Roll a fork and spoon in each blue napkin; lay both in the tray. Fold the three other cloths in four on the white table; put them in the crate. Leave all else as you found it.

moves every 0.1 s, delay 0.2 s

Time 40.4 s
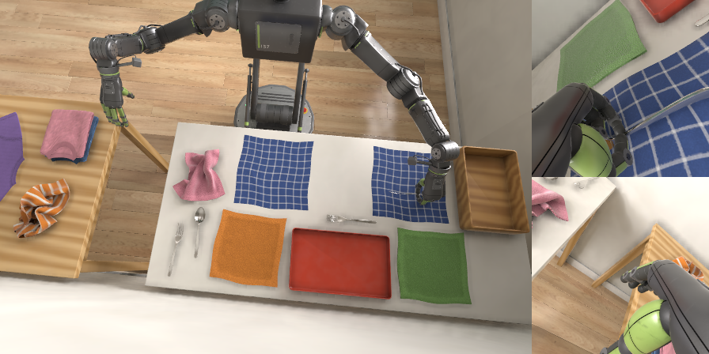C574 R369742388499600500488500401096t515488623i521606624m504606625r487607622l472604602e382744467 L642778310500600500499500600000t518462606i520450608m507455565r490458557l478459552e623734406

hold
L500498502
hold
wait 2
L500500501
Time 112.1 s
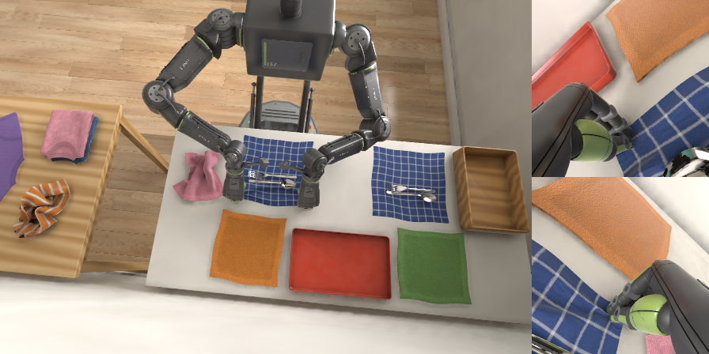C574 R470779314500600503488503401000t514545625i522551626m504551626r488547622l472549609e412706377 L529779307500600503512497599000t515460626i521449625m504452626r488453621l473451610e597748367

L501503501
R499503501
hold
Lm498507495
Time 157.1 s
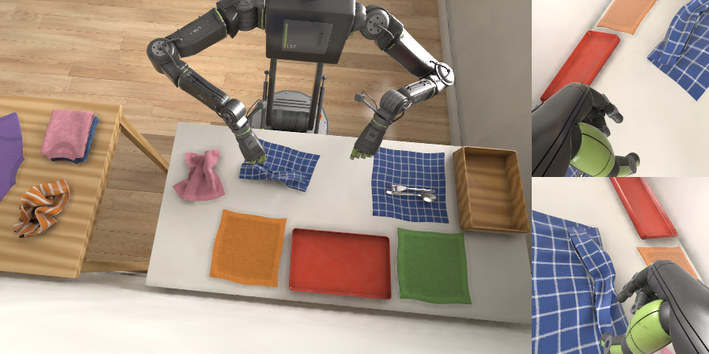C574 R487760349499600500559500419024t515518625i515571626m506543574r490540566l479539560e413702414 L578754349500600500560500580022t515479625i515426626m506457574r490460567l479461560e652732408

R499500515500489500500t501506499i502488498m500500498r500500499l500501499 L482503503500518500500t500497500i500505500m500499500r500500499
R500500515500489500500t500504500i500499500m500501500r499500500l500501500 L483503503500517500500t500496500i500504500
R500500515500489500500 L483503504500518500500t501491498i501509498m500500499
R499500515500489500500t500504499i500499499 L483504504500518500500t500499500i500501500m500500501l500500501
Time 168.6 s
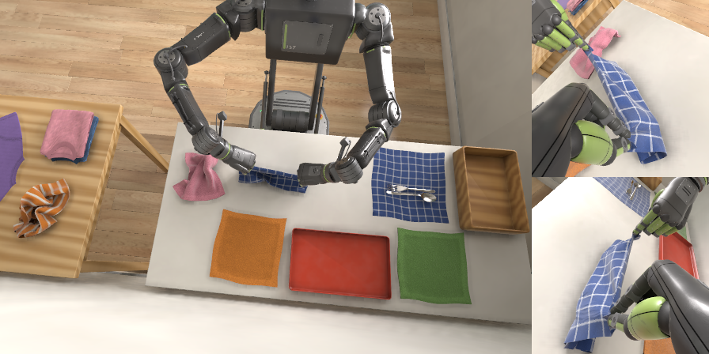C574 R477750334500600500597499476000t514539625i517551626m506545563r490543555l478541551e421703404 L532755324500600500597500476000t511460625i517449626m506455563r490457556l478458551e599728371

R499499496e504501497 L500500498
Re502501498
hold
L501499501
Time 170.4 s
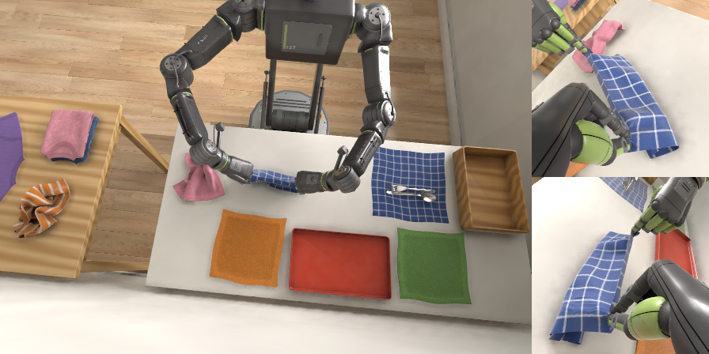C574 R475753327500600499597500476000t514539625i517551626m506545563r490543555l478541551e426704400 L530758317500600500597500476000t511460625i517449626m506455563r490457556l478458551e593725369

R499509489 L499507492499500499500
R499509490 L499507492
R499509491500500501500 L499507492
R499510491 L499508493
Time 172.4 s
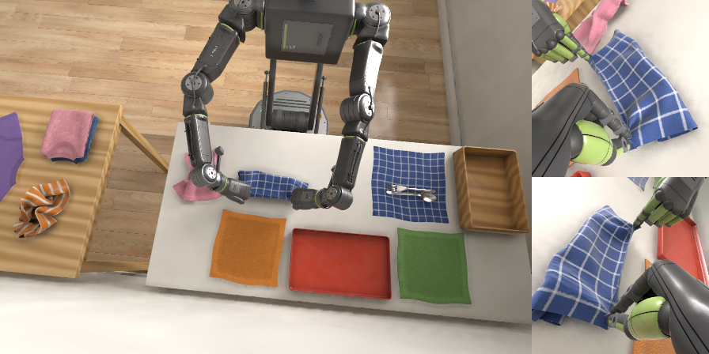C574 R473770313500600499597500476000t514539625i517551626m506545563r490543555l478541551e440713390 L527770307501600498597499476000t511460625i517449626m506455563r490457556l478458551e576718368

R501510502495500501500 L500509504495500501500
R500508501494500501500 L500507503495500501500
R500508501494500500500 L501508503495500501500
R500507501495500500500 L501507502495500501500
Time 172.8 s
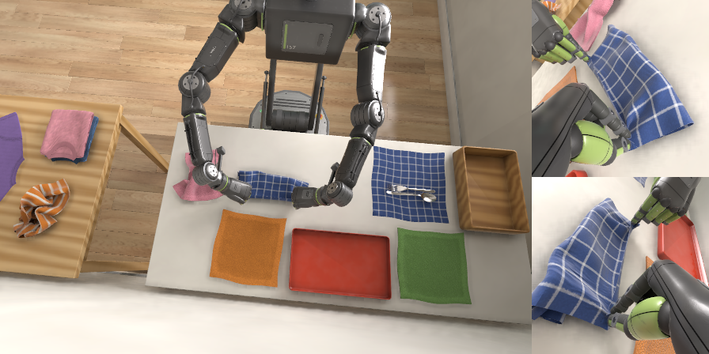C574 R473774313499600492597499476000t514539625i517551626m506545563r490543555l478541551e437715393 L527774307499600491597499476000t511460625i517449626m506455563r490457556l478458551e584725369

R501505501497500500500 L501504502496500501500
R501503501498500500500 L501502502
L501500502499500500500
hold
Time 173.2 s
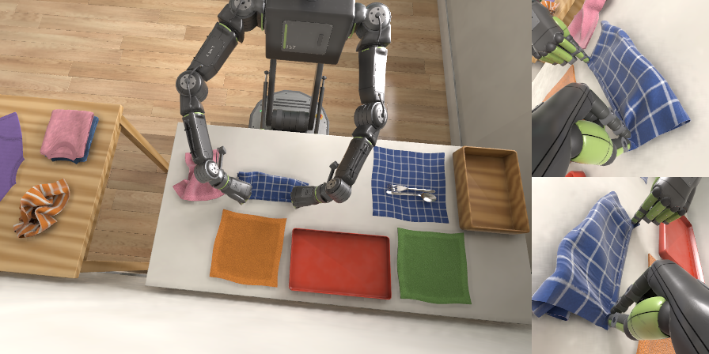C574 R473777313499599486597498476000t514540625i517551626m506545563r490543555l478541551e435717394 L527777307498599485597498477000t511460625i517449626m506455563r490457556l478458551e588729370

R500499501
hold
hold
hold
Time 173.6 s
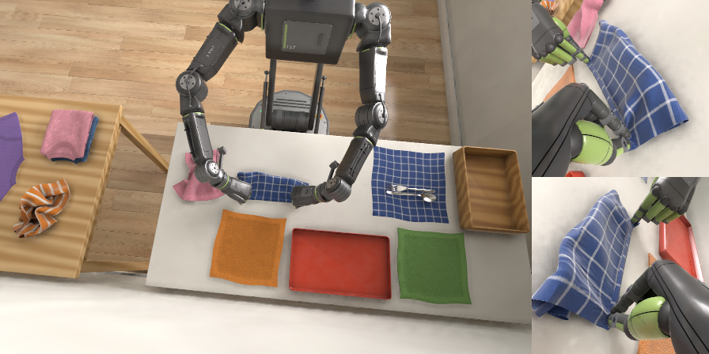C574 R473777312499599485597498476000t514540625i517551626m506545563r490543555l478541551e435717394 L527777307498599485597498476000t511460625i517449626m506455563r490457556l478458551e588729370

Rt504532484i506471484m500500501r500500501l500500501 Lt507470486i505529485m500500501
Rt502515493i502489494m500499505r500498504l501498502 Lt505486494i502511495m500501505r500500503l501502502
Rt501494498i499508499m500498508r500498507l501498505 Lt504506499i499491500m500499507r500502505l500501504
Rt501487500i499515500m500500506r500498508l501498507 Lt504513500i498484500m500501509r500503508l500502505
Rt501484500i499517500m500500504l500499506 Lt504515500i497481499m500501507
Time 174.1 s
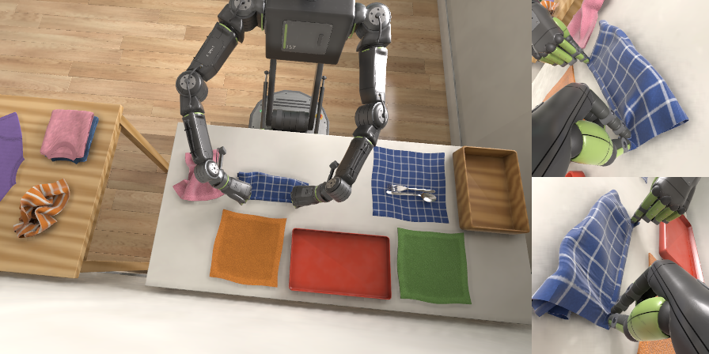C574 R473777312499599485597498476000t514540625i516553625m506544566r490542558l478540552e435717394 L527777307498599485597498476000t511461624i518449625m506456566r490457558l478460552e588729370

Rt500490501i499511501m500500502r500499503 Lt501510501i498489500r500501505l500500502
Ri499503500m500500502r500500502 Lt500503500i499497500r500500502l501500502
Rm500500502l500500501
Rt500501500m500500502 Ll500500502
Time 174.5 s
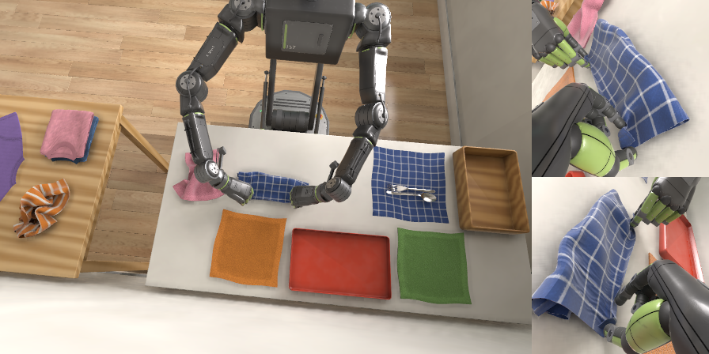C574 R473777312499599485597498476015t515526625i515568625m506544573r490540566l478539559e435717394 L527777307498599485597498476015t515474624i515432625m506457574r490460566l479461558e588729370

Ri500499500 Ll500500502
Rm500500501
hold
R501496502 L501497501
R500492502500500501500 L502492502
R499487504 L503486504
R498482507499500501500 L505482506
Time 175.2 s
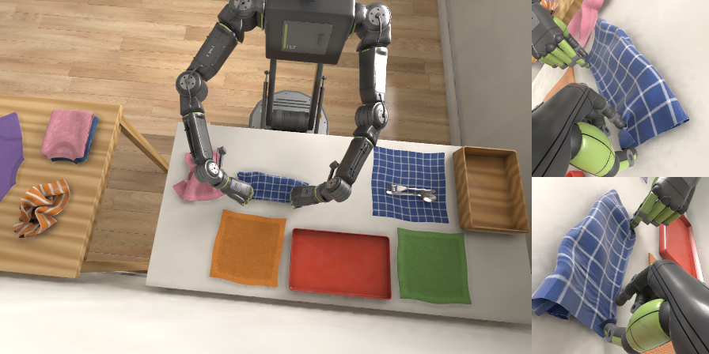C574 R473777313499599485597498476014t515526625i515568625m506543574r490541566l478539560e434717395 L527776307498599485597498476014t515474624i515432625m506457574r490460566l479461560e589729370

R496480510e488488506 L508481509
R495481512e487488508 L509482511
R495483514 L510484513
R495484516 L509485514
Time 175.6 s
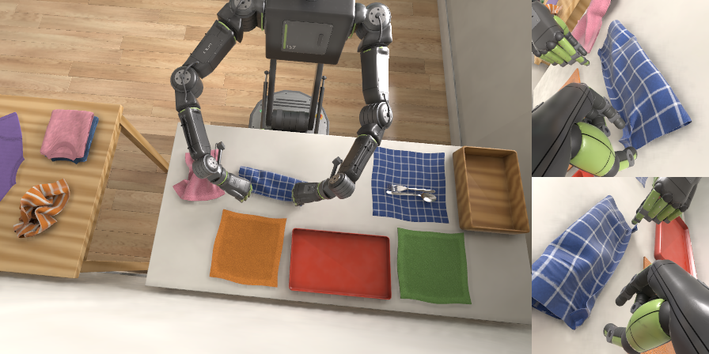C574 R471771315497599484597499476014t515526625i515568625m506543574r490541566l478539560e430713397 L529770309498599485597498476014t515474624i515432625m506457574r490460566l479461560e593729370

R494484516 L509484515
R494485516 L510484515
R495486514 L509487513
R496489512 L508490510
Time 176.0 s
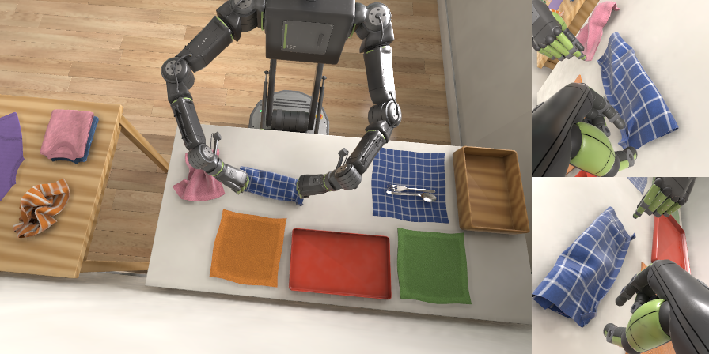C574 R469764321497599484597499476014t515526625i515568625m506543574r490541566l478539560e424709402 L533764315498599485597498476014t515474624i515432625m506457574r490460566l479461560e601730372

R498493508 L505493507
hold
hold
hold
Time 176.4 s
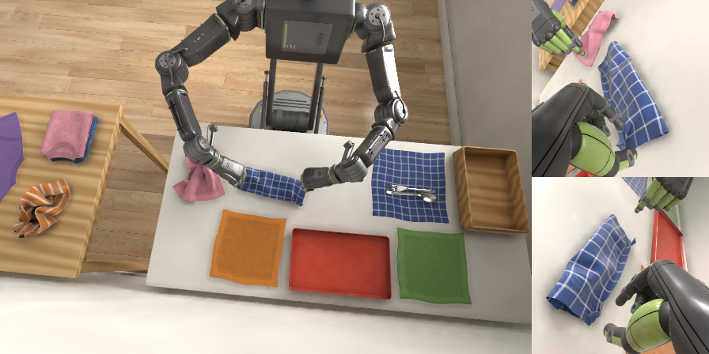C574 R467760326497599484597499476014t515526625i515568625m506543574r490541566l478539560e419708406 L536759319498599485597498476014t515474624i515432625m506457574r490460566l479461560e606730373

hold
B500502500
B501508500
B503516500
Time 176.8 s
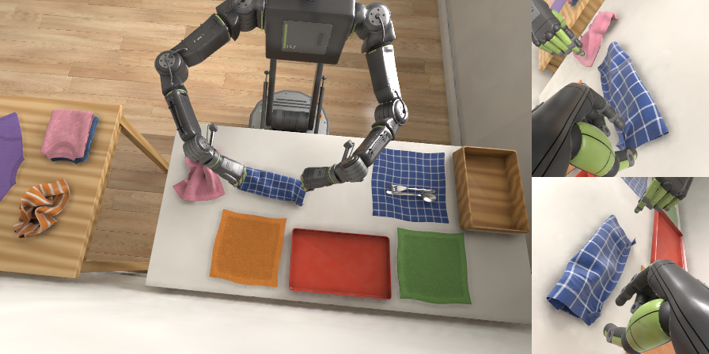C574 R467760326497599484597499476014t515526625i515568625m506543574r490541566l478539560e420708406 L536759319498599485597498476014t515474624i515432625m506457574r490460566l479461560e606730373

B505525500
B507533500
B508541500
B510548500
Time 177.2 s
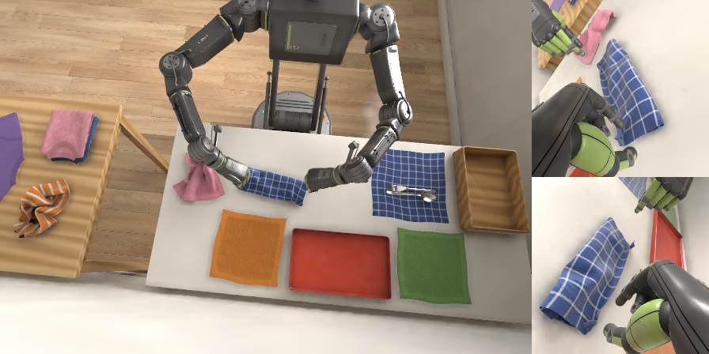C574 R472760324498599484597498476014t515526625i515568625m506543574r490541566l478539560e426708404 L541759317499599485597498476014t515474624i515432625m506457574r490460566l479461560e612730371

B511553500
B512558501
R500499501 B512562501
B513566500
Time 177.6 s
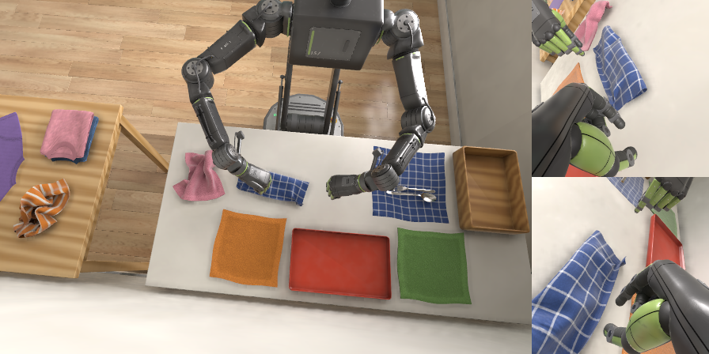C574 R492760317497599484597499476014t515526625i515568625m506543574r490541566l478539560e445708398 L562759311498599485597498476014t515474624i515432625m506457574r490460566l479461560e632730365

B514568500
B514569500
B513569500
B513569500
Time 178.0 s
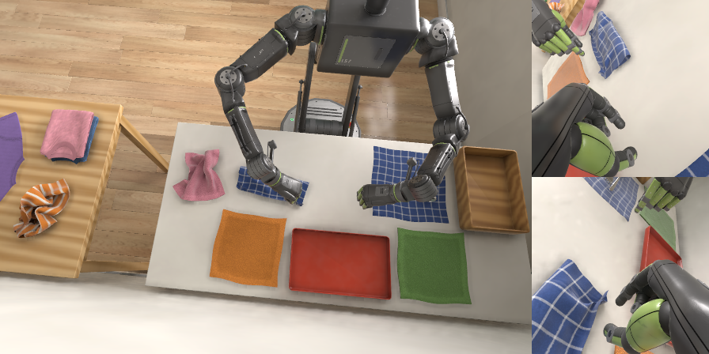C574 R520760309498599484597499476014t515526625i515568625m506543574r490541566l478539560e472708389 L589759302498599485597498476014t515474624i515432625m506457574r490460566l479461560e659730356

B513565501
B513563501
B512559500
B511553500
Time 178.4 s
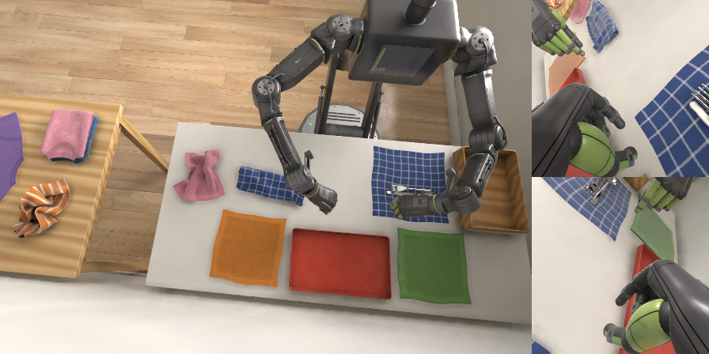C574 R548760299497599484597499476014t515526625i515568625m506543574r490541566l478539560e500708380 L618759293498599485597498476014t515474624i515432625m506457574r490460566l479461560e687730347

B509548500
B508540500
B506533500
B505525500
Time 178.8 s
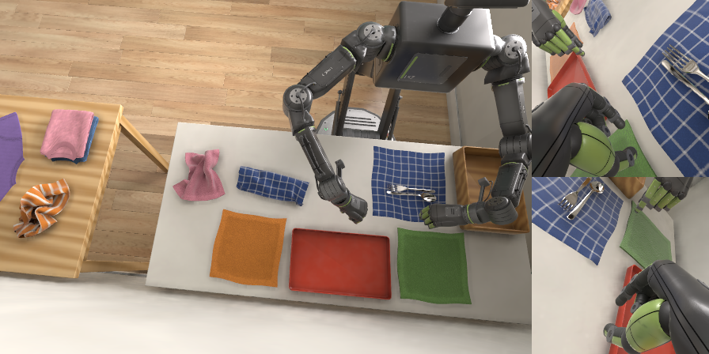C574 R572760291497599484597499476014t515526625i515568625m506543574r490541566l478539560e523708372 L641760285498599485597498477014t515474624i515432625m506457574r490460566l479461560e710730339

B503517500
B502507500
hold
hold
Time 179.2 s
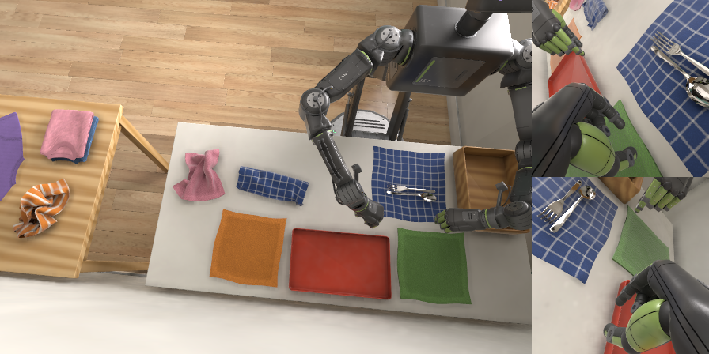C574 R583760288497599484597499476014t515526625i515568625m506543574r490541566l478539560e535708369 L652760281498599485597499477014t515474624i515432625m506457574r490460566l479461560e721730336

hold
hold
hold
R509501503501499500500 L506502503501499500500
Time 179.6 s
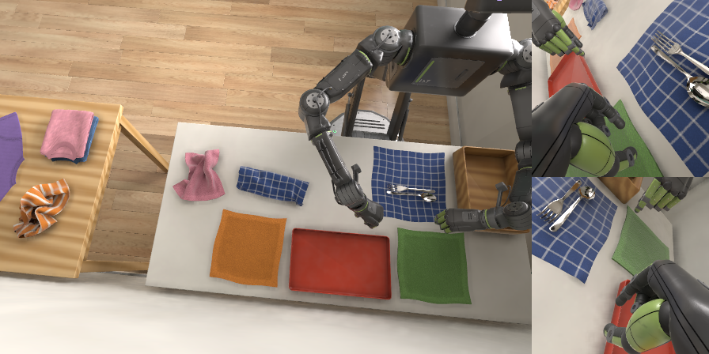C574 R582760288498599484597499476014t515526625i515568625m506543574r490541566l478539560e535708368 L651759281498599485597498476014t515474624i515432625m506457574r490460566l479461560e721730335

R516505505503498500500 L510506505503497500500
R525508507505496500500 L515511508506496500500
R532511508506495499500 L519514509507495501500
R535512509507495499500 L520516509508494501500
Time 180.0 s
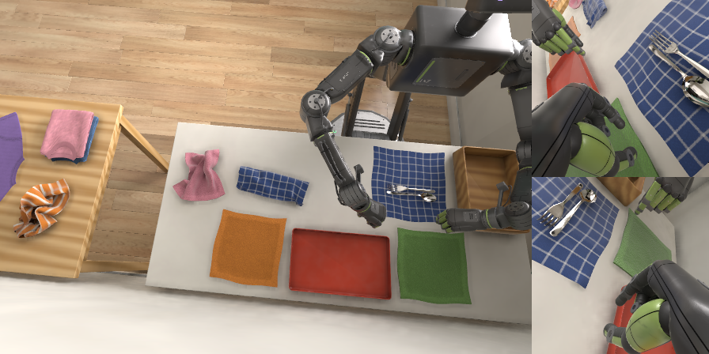C574 R587761289498599487598499478014t515526625i515568625m506543574r490541566l478539560e537709366 L654762283499599488598499479014t515474624i515432625m506457574r490460566l479461560e724732337

R535513508507495499500 L518518508508493500500
R530518508506496499500e519507485 L513521507
R523524507504497500500 L509523505502499500500
R512523504502498500500 L504520503
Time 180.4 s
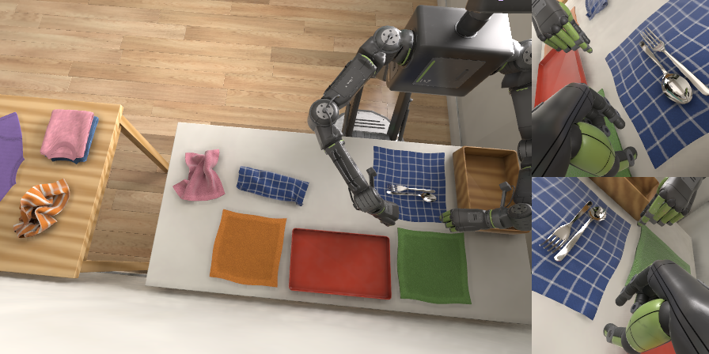C574 R602768292500600497599499486014t515526625i515568625m506543574r490541566l478539560e545712359 L662769286499600499599501488014t515474624i515432625m506457574r490460566l479461560e729736340

R504519502 L501514502
R500510501 L499507501
hold
hold
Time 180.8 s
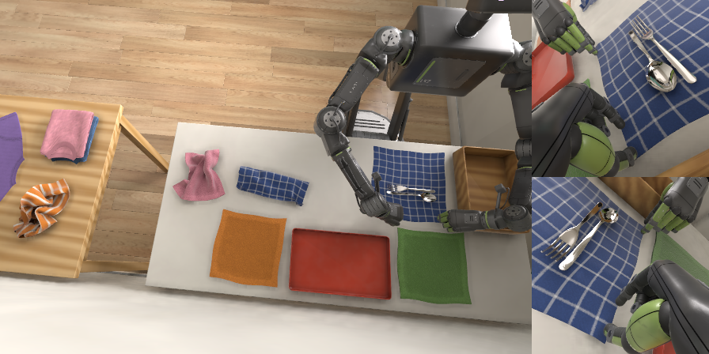C574 R606776293500600501599500488014t515527625i515568625m506543574r490541566l478539560e548716358 L664777287499600500599501488014t515474624i515432625m506457574r490460566l479461560e729738342

hold
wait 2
R499499501 L499498501
hold
hold
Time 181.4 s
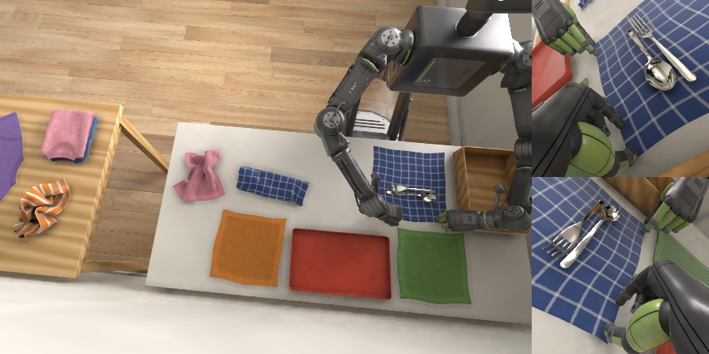C574 R606777293501600500599499488014t515527625i515568625m506543574r490541566l478539560e548716358 L664778287499600500599501488014t515474624i515432625m506457574r490460566l479461560e729739342

hold
R499500501 L500500501
R498501502499500500500 L499502501
R498503502 L499503501
R500503502 L499503502
R501503501 L500503501
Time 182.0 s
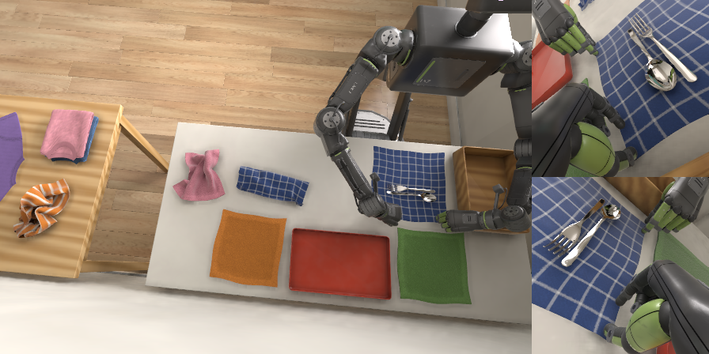C574 R605778293501600500599499488014t515527625i515568625m506543574r490541566l478539560e547716358 L663778287499600500599501488014t515474624i515432625m506457574r490460566l479461560e729739342

R501503501 L500503501
L501504501t500495499i501504499m500500499r500500499l500500499
Lt500491498i501508498m500500497r500500497l501500497
Lt500490498i501509498
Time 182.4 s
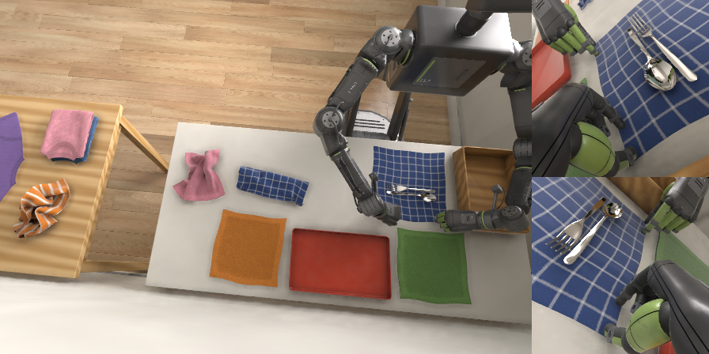C574 R605779294501600499599499488014t515526625i515568625m506543574r490541566l478539560e547717359 L663779287499600500599501488014t515474624i515433625m506457574r490460566l479461560e728739342

R500504501 Lt501492498i501508498m500500497r500500497l501499497
Lt501496499i501505499m500500497r500500497
L502503501500499499500t500501500i500502500m500500497l500500498
Lt500504502i500500501m500500497r500500497l500500498
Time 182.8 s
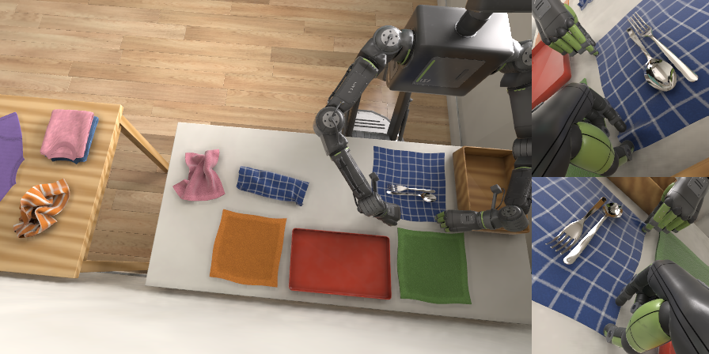C574 R605779294500600499599500488014t515526624i515568625m506543574r490541566l478539560e547717358 L662779287498600500599501488002t515465622i516438624m506457571r490460563l479460556e728739342

Ri500499500 Li499498501m500499498r500499498
Lr500499500
Lm500500501r500499502l500500501
R501503501t500505500i500494500 Lt500496499i501505499m500500503l500500502
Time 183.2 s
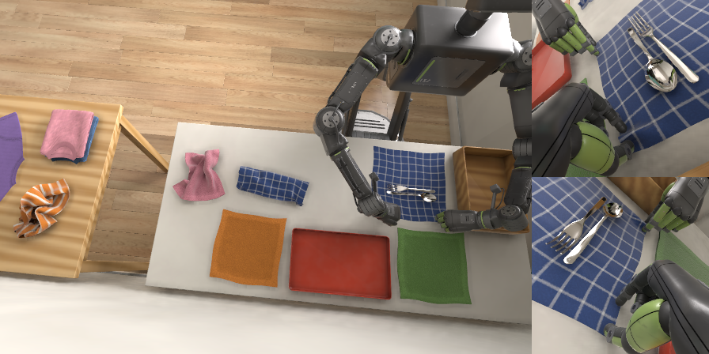C574 R605779294500600499599500488014t515526624i515568626m506543574r490541566l478539560e547717358 L662779287499600500599501488003t516466623i516439624m506456567r490459559l479460554e728739342

R502503501501500500500 L501503501501501499500t501486495i502516495m500500501l500500501
R503504500t500506500i500494500 Lt503475489i505526489m500499498r499499498l500500499
R502504500t500505500i501493500 L501503501t503477489i505525488m500500497l500499498
R502503501500500501500t500505500i501493500 L501503501t502480491m500500497r500500497
R502503501t500505500i501492500 L500503501m500500497r500499497l500499498
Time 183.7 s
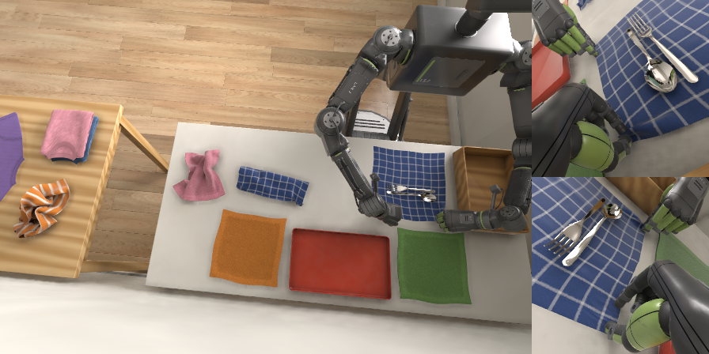C574 R606779293501600500599499488009t515530625i515564626m506543574r490541566l478539560e548717358 L662779287499600500599501487000t516459621i516444623m507456568r490459561l478460555e728739342

R502503501t500505500i501492499 L499504501t503479490i505524488l500499498
R501504502t500505500i501491499 Lm500499498
R501504502t499505499i501492498 L499504501r500499499
R501504501t500506499i501492498 L498503501
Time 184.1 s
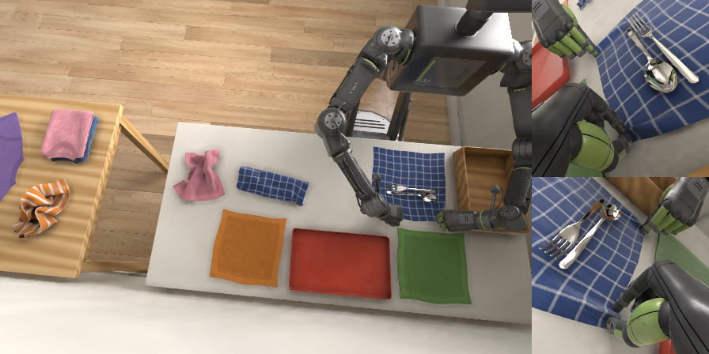C574 R608779293500600500599500488000t515536625i516557626m506543574r490541566l478539560e549717357 L662779287499600500599501488000t516458621i516444623m507456564r490457557l478458552e727739342

R501503501t500505500i501493498 Li505524488
Rt500501499i500497499
R500504501t501514495i503484494m500500499r500500498l501501499
Rt503525488i505472487m500500497r500500497l501500497 L500504501t503478490i505524488
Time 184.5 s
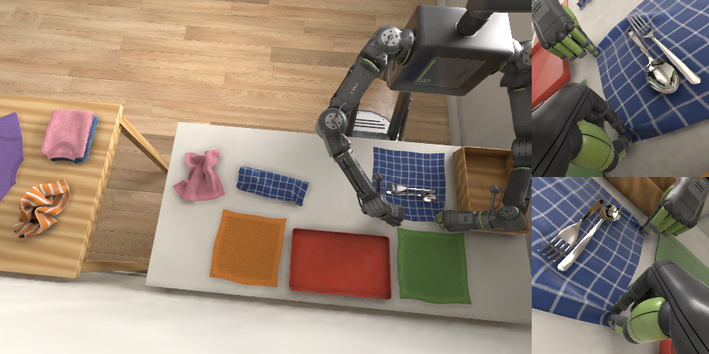C574 R608779293500600500599500488000t515539625i516554626m506543574r490541566l478539560e549717357 L661779287499600500599501488000t516459621i516444623m507455563r490457556l478458551e727739342

Rt504534483i507465481l501500497
R499503502m500500497r500500497l501500497 Li505525488
Rm500500497r500500497l501500497 Ll500500499
Rm500500497 Lt502477489
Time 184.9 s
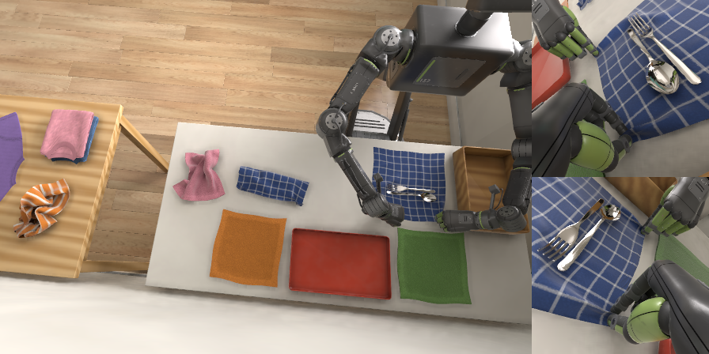C574 R608779293500600500599500488000t515539625i517552626m506544571r490541563l479539557e549717357 L661779287499600500599501488000t516459621i516444623m507455563r490457556l478458551e727739341

Rm500500497r499500497l500500498 Lt502476489i505525487
R499502501m500500497l500500498 L500503502
R499499502m500500497r500501497 L500500502
R500495503m500500497l500501498 L500496503i505526487
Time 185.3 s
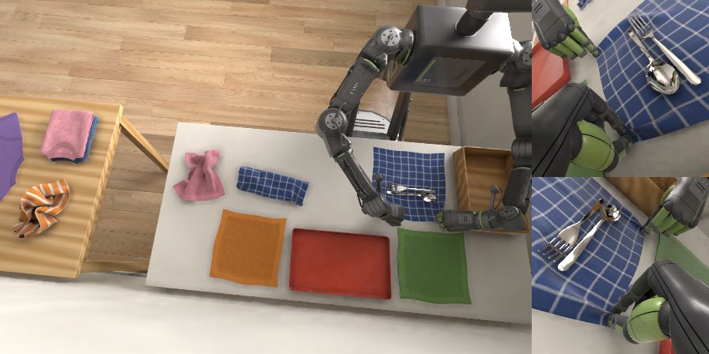C574 R608779293500600500599500488000t515539625i517552626m506544568r490540560l479539554e549717357 L661779287499600500599501487000t516459622i516445624m507455563r490457556l478458551e727739341

R500490504m500500497r500501498 L500491505t502475488
R500486505500499500500m500501498 L500487506500499500500
R500485507r499501499l500501499 L501486507i505527486
R501487508m500501499 L502487507t503474488
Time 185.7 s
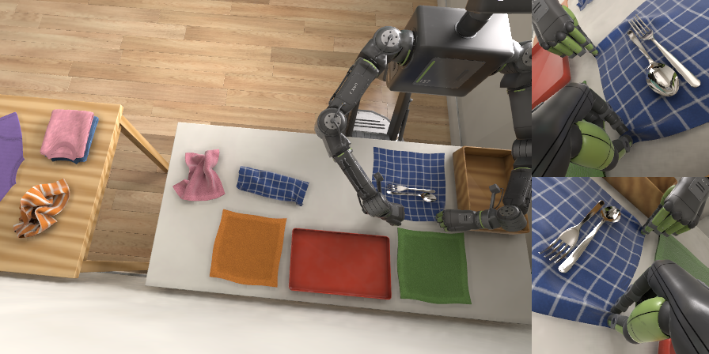C574 R608777294500600500599500488000t515539625i517552626m506544564r490541557l479540552e548716358 L661778288500600501599500487000t516459622i516445624m507455563r490457556l478458551e728739342

R501488508r500501499 L501488508
R501489508r500501499l500501500 L501488509i505528485
R500489509 L501489509
R500490509501500500500 L501491508
